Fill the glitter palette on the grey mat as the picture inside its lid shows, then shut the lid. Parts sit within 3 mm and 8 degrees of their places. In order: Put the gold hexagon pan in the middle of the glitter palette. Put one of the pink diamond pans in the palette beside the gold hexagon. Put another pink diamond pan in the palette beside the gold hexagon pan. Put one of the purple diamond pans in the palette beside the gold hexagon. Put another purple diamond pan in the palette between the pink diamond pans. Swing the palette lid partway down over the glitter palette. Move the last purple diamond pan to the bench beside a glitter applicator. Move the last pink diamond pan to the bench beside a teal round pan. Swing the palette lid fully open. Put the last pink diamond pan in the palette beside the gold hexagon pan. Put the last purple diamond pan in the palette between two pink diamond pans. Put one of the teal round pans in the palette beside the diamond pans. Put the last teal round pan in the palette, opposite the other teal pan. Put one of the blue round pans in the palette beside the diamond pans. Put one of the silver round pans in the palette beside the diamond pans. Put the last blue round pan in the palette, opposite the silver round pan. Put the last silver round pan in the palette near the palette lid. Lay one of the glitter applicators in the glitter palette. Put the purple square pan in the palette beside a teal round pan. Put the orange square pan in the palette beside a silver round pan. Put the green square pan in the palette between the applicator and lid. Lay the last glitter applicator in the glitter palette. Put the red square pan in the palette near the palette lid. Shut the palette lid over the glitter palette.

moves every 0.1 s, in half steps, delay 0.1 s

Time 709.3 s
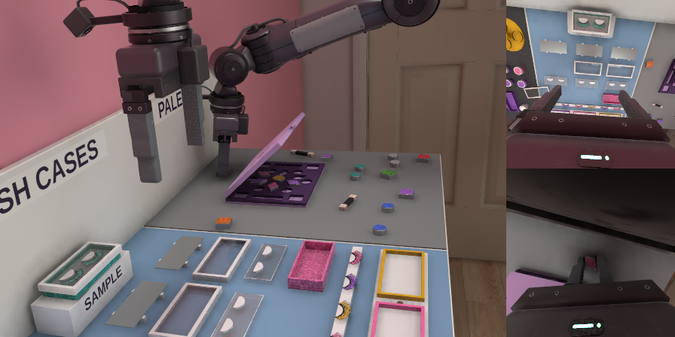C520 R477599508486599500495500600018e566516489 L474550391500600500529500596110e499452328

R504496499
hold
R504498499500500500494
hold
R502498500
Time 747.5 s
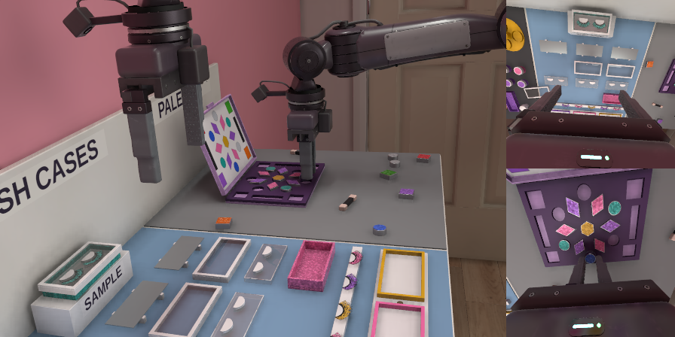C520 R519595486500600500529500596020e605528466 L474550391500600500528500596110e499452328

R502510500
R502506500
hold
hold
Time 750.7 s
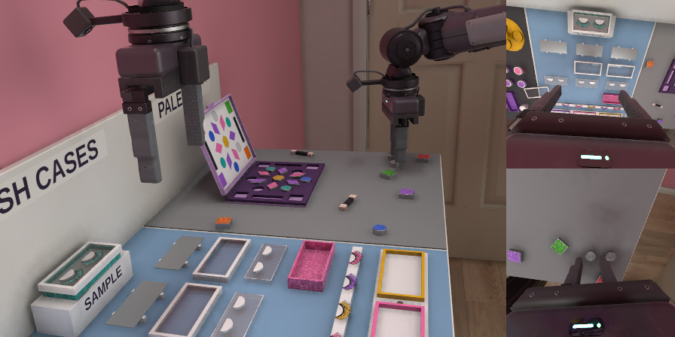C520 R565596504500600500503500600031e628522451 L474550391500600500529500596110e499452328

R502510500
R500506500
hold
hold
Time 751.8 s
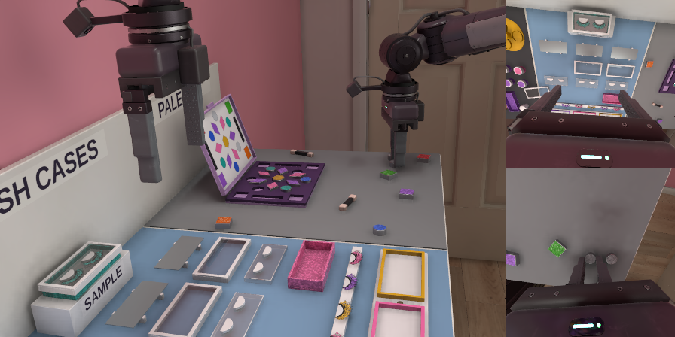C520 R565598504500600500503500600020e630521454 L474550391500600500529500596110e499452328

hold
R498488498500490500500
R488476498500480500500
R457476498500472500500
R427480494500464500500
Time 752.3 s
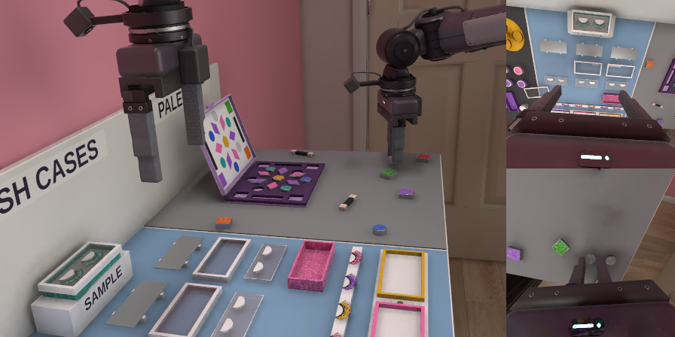C520 R563595504500600500493500600020e628522453 L475550391500600500529500596110e499452328

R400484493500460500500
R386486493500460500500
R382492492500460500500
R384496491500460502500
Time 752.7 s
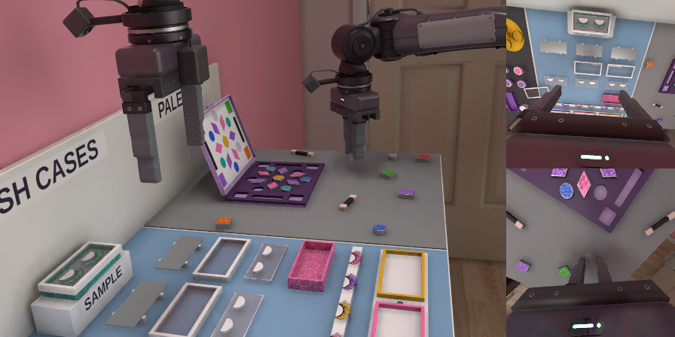C520 R540592502500600500463501593020e614527460 L474550391500600500529500596110e499452328

R396500492500460502500
R414502493500462502500
R443506495500468502500
R467506496500474500500
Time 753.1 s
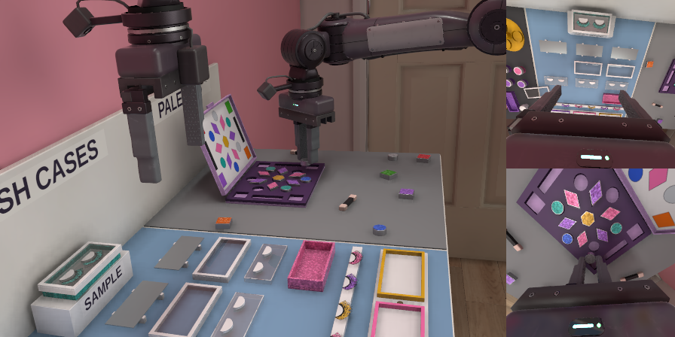C520 R518593501500600500438500578020e598528472 L474550391500600500529500596110e499452328

R488504498500486500500
hold
hold
hold
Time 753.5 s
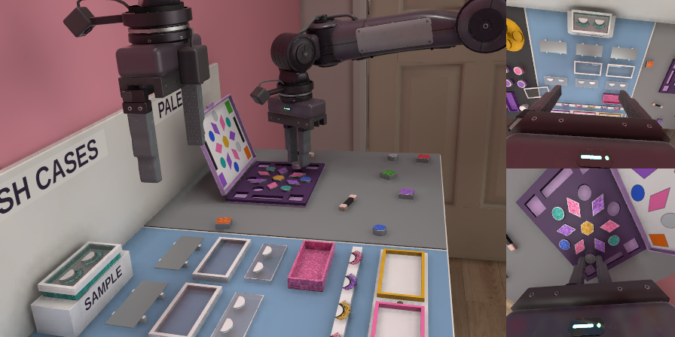C520 R516594501500600500431500572020e595527476 L474550391500600500529500596110e499452328

R500504500
R500510500
R502512502
R502510500
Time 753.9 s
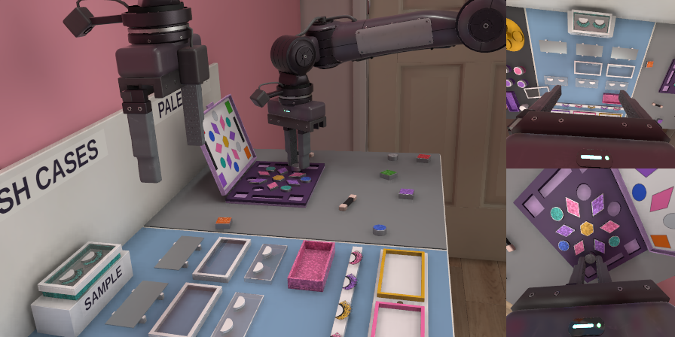C520 R515595501500600500431500573020e595527477 L474550391500600500528500596110e499452328

R502508500
R502508500
R502508500
hold
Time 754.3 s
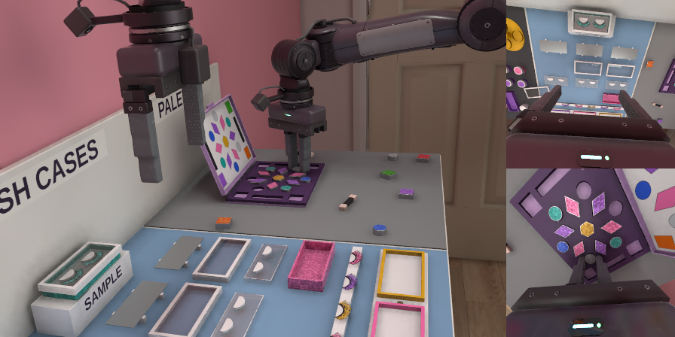C520 R516597501500600500431500573020e595527479 L475550391500600500528500596110e499452328

hold
hold
R502498500500500500510
R502496500500500500506
hold
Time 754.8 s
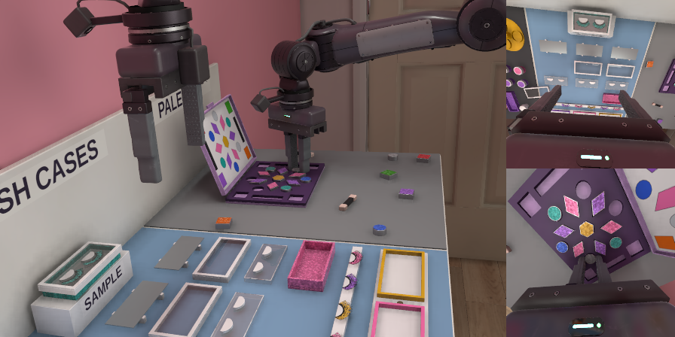C520 R515597501500600500431500573020e595527479 L474550391500600500529500596110e499452328

hold
hold
hold
hold
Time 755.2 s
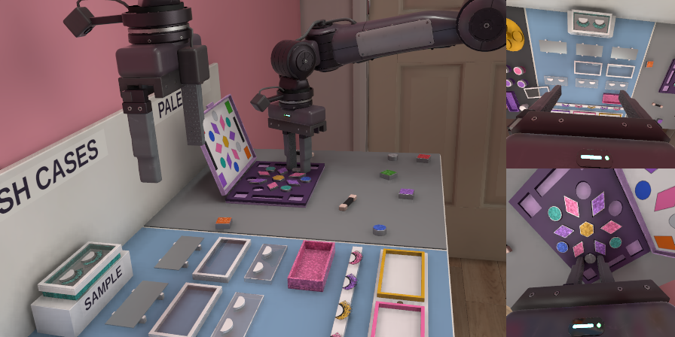C520 R515597501500600500431500573026e595527479 L474550391500600500529500596110e499452328

hold
R502488500
R503478496
R512480470
R522490441500500500505
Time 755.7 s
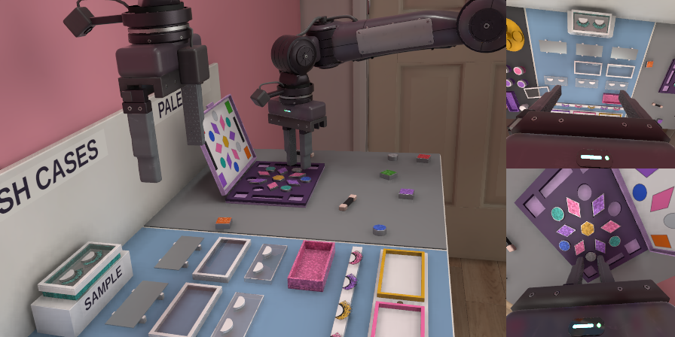C520 R516594500500600500431500573026e595527477 L474550391500600500528500596110e499452328

R533494413
R539494398
R542494392
R542496390
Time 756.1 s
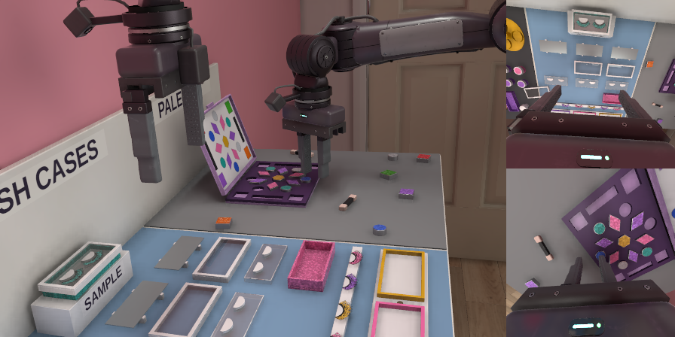C520 R523593480500600500431500573031e604528469 L474550391500600500528500596110e499452328

R542496392
R542496392
R540494392
R540496394
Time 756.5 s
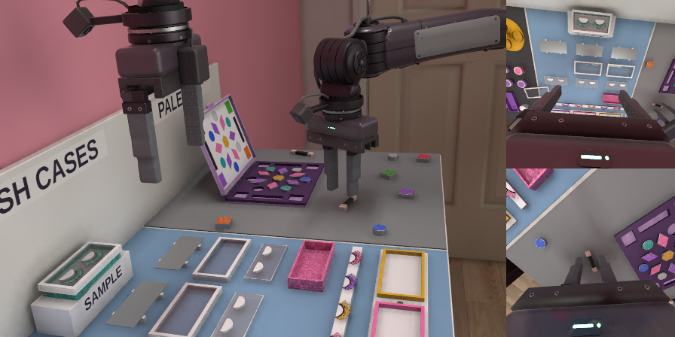C520 R532592456500600501431500573031e615527469 L474550391500600500528500596110e499452328

R537502402
R531510417
R521512445
R512510470
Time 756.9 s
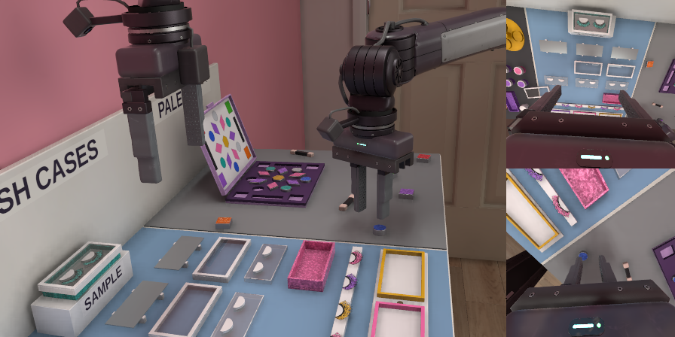C520 R539593436500600501431500573031e616526474 L474550391500600500528500596110e499452328

R506504487
hold
hold
hold
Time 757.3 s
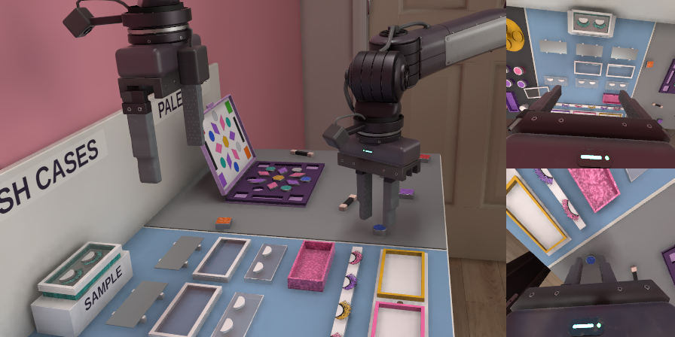C520 R540594433500600500431500573031e615526476 L474550391500600500529500596110e499452328

R502506502
R502514502
R502516502
R502514502
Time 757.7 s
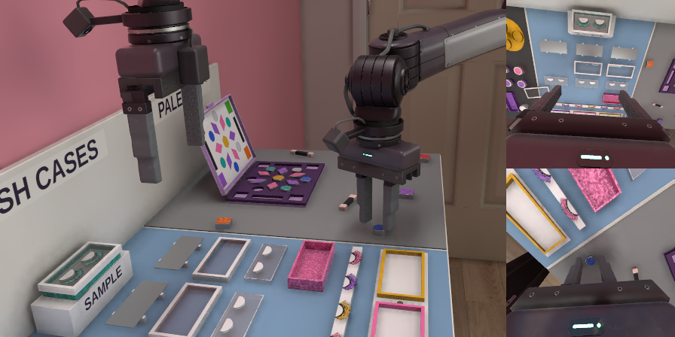C520 R540596433500600500431500573031e614526477 L474550391500600500529500596110e499452328

R502510500
R502506500
hold
hold
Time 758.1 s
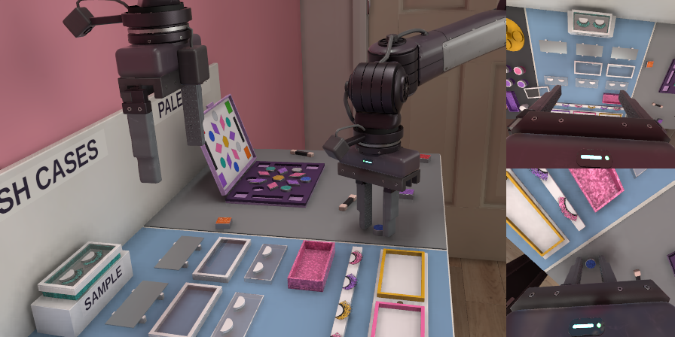C520 R540598433500600500431500573031e613526478 L474550391500600500529500596110e499452328

R502500502500500502484
hold
hold
hold
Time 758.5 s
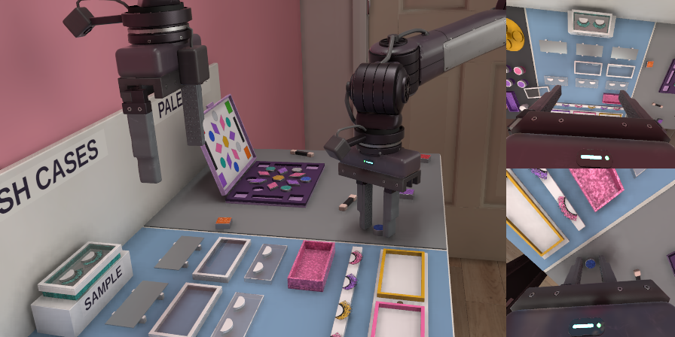C520 R540598433500600500431500573030e613526479 L474550391500600500529500596110e499452328

hold
hold
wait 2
R499488504
R491478511
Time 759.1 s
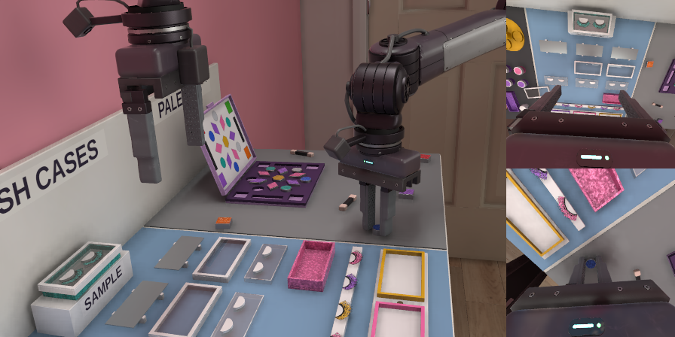C520 R540598433500600500431500573020e613526479 L474550391500600500528500596110e499452328

R472476532
R449480555
R429486574
R417490586
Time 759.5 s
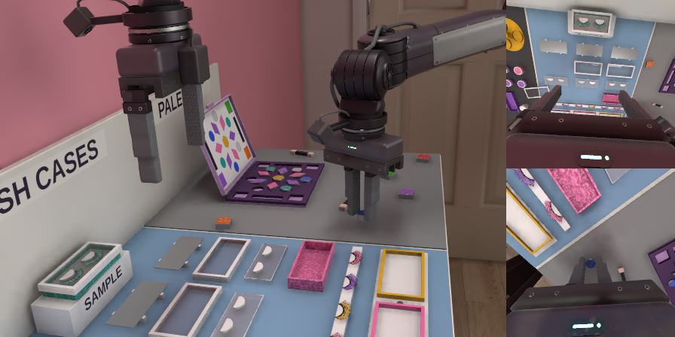C520 R533593440500600500431500573020e613527473 L475550391500600500528500596110e499452328

R413490590
R415490590500500500500
R415494590
R417498588
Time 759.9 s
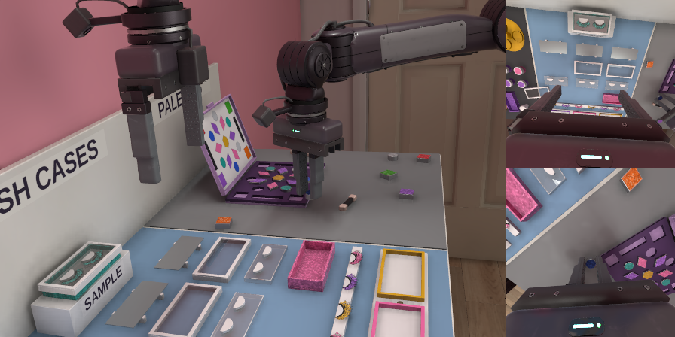C520 R514592459500600500431501573020e599528467 L474550391500600500529500596110e499452328

R424500581
R437504569
R458506548e447480539
R477506527
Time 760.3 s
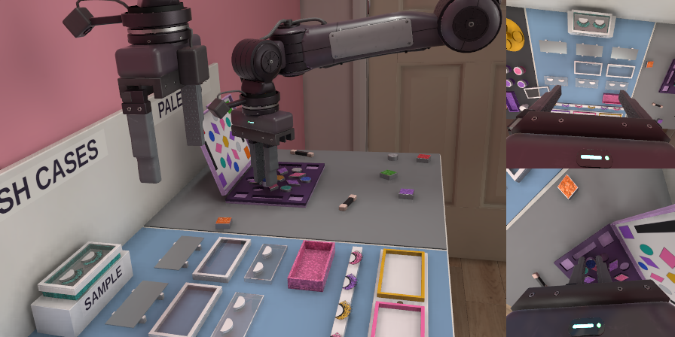C520 R497592477501600500431501573020e582526473 L474550391500600500529500596110e499452328

R493504511
hold
hold
R502498500
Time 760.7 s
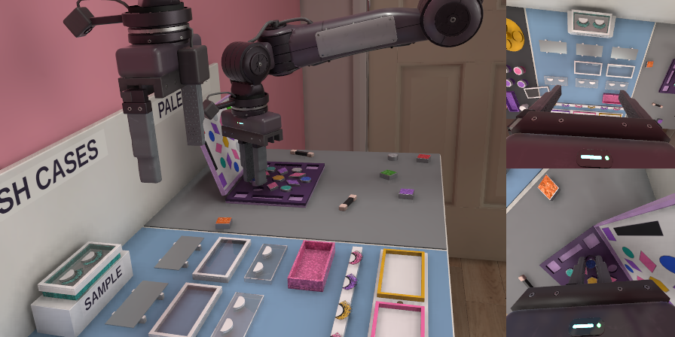C520 R494594480500600500431500573020e579524477 L474550391500600500529500596110e499452328

hold
R502504500
R502510500
R502512502
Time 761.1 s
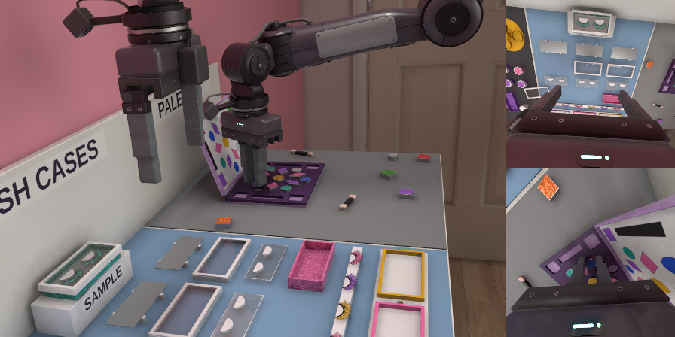C520 R494594480500600500431500573020e578524477 L474550391500600500528500596110e499452328

R502510502
R502508500
R502508500
R502508500
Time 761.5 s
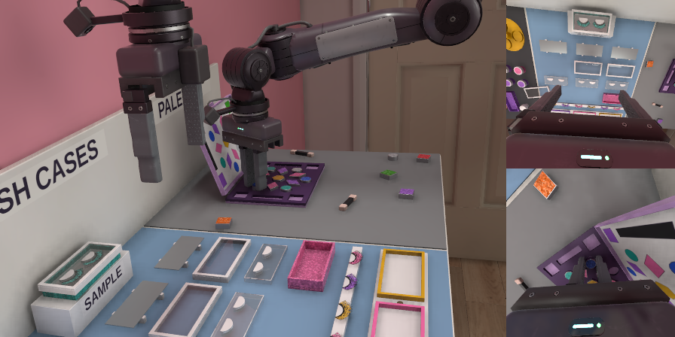C520 R494596480500600500431500573020e578523478 L475550391500600500529500596110e499452328

hold
hold
R502498500500500500510
R502498500500500500506
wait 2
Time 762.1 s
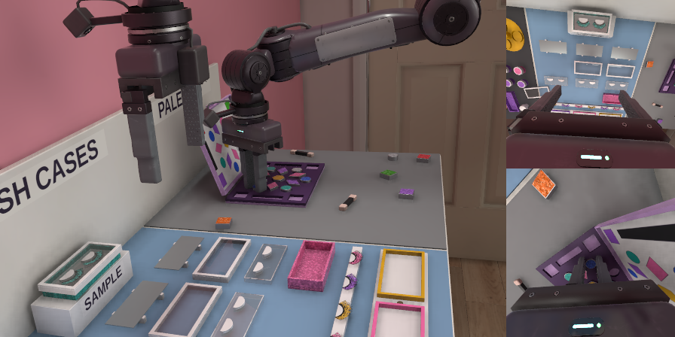C520 R494597480501600500431500572020e578523479 L474550391500600500529500596110e499452328

hold
hold
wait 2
R502486500
R508478503
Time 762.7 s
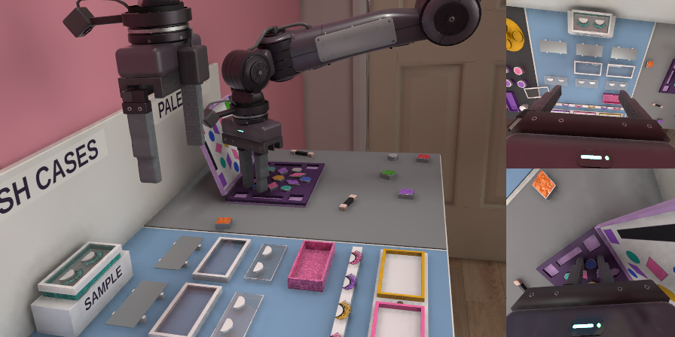C520 R494597480500600500431500573026e578523479 L474550391500600500529500596110e499452328

R532482514498504502500
R563490530499508504505
R592494542499510504500
R612494552496510503500
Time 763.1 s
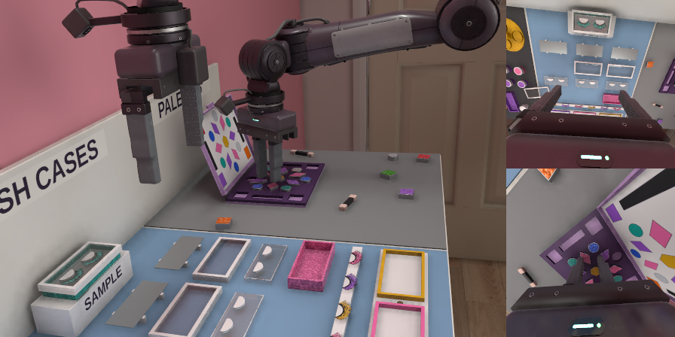C520 R503593484498600499434499575026e585526476 L474550391500600500529500596110e499452328

R618494555496510503500
R616496553498510502500
R614496553498510502500
R614494553498510502500
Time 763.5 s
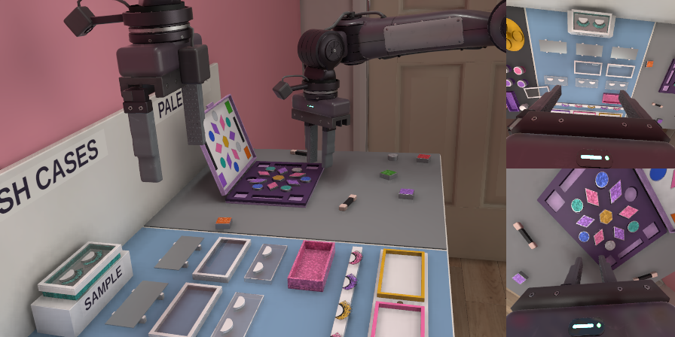C520 R528592496496600497440499580031e605528469 L475550391500600500528500596110e499452328

R614494555496510503500e532496437
R614496553496510503500e513494430
R605504545498512502500e503494445
R586508539498510502500e499496466
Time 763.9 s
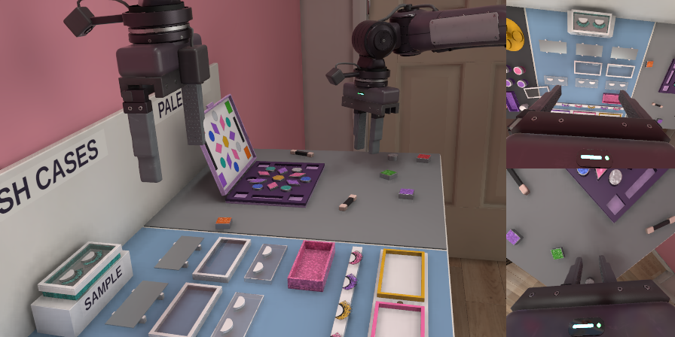C520 R553591508493600496447500585031e613526456 L475550391500600500529500596110e499452328

R560510528498508502500e500498488
R533510518498506502500e506500501
R515506510500504500500
hold
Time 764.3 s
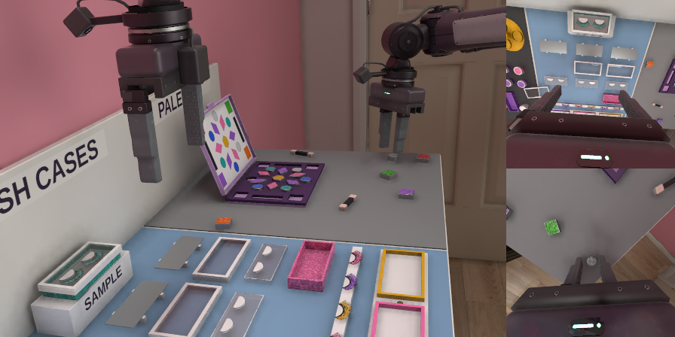C520 R564594514491599495452500588031e613526451 L474550391500600500528500596110e499452328

R502498498
R502498498
hold
hold
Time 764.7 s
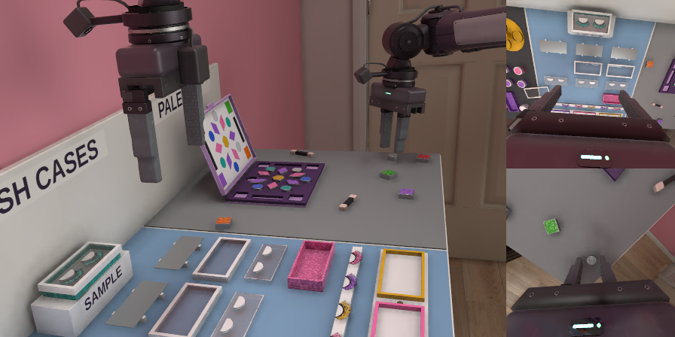C520 R564594514491599495452500588031e614526451 L474550391500600500529500596110e499452328

R502506502
R503512504
R502516502
R502514500
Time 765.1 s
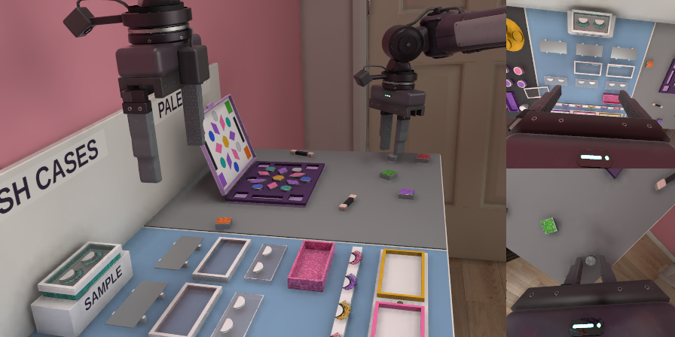C520 R564596514491599495452500588031e616526453 L474550391500600500529500596110e499452328

R502510500
hold
R500502498
hold
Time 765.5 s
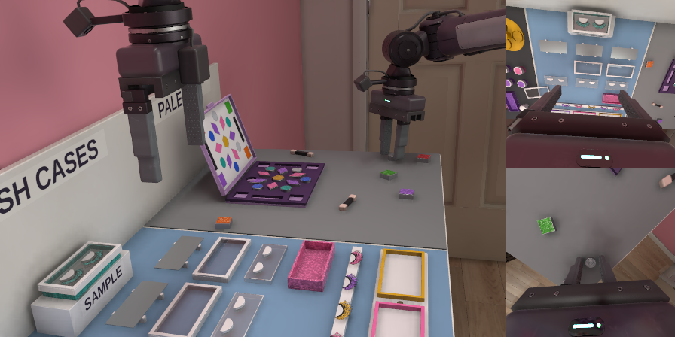C520 R564598514491599495452500588031e619525454 L474550391500600500528500596110e499452328

R502500500500500500484
hold
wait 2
R502498500
hold
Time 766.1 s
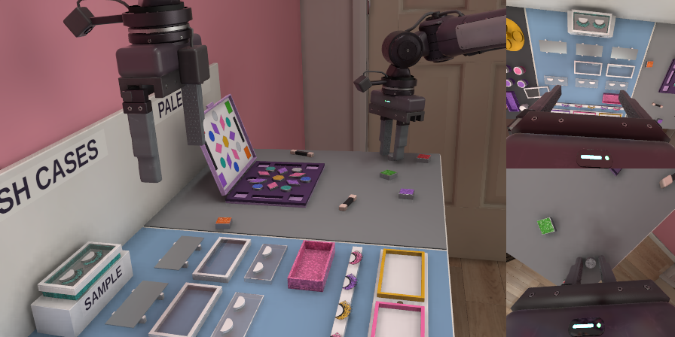C520 R564598514491599495452500588023e619525454 L474550391500600500529500596110e499452328

hold
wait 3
R496488499500506500500
R487478496500514500500
R460478487500522500500
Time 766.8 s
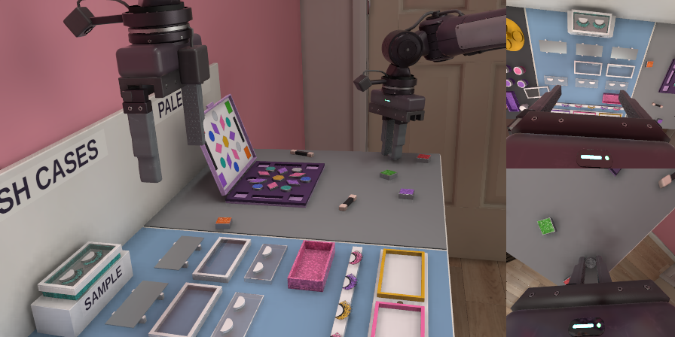C520 R564597514491599495454500589020e618525454 L475550391500600500529500596110e499452328

R431482481500526500500
R404486474500528500500
R391488472500528500500
R387490469500528502500
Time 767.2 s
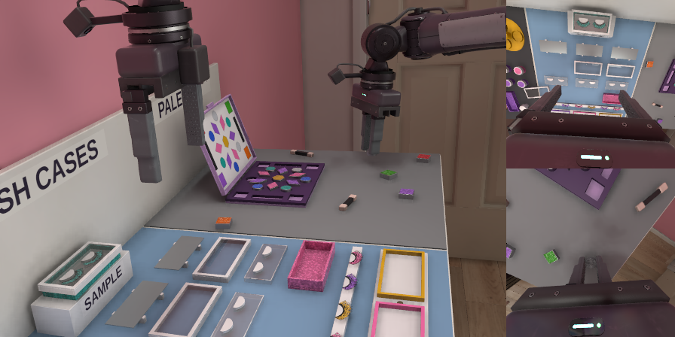C520 R550593510491599497471500596020e613526453 L474550391500600500528500596110e499452328

R387492469500528502500
R385492469500530502500
R385492471500530500500
R385496471500528500500
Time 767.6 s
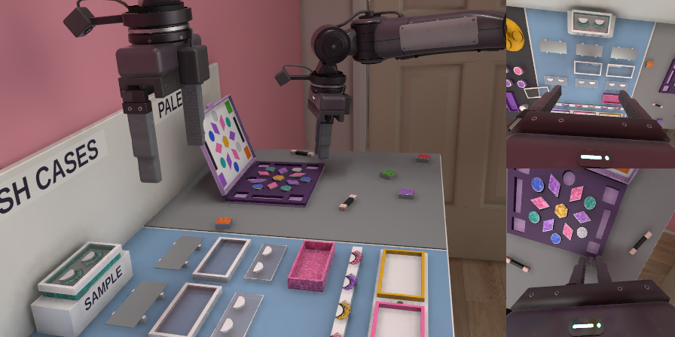C520 R524591503490599499493500600020e607528462 L474550391500600500529500596110e499452328

R389498470500528502500
R400502473500528502500
R416506477500528502500
R443508483500524502500
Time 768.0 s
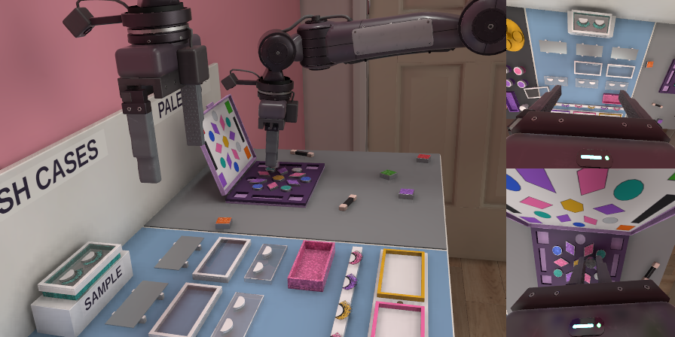C520 R499592497490600501515500599020e591527471 L474550391500600500529500596110e499452328

R468506490500518502500
R487504496
R500500498500502500500
hold
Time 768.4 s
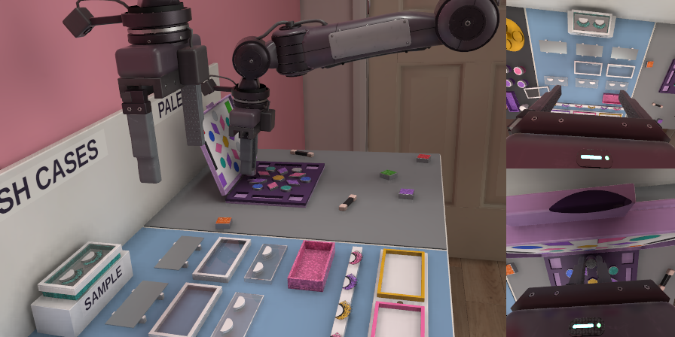C520 R490593494490599503528500596020e584526473 L474550391500600500529500596110e499452328

R502498502
hold
R502504502
R504510499
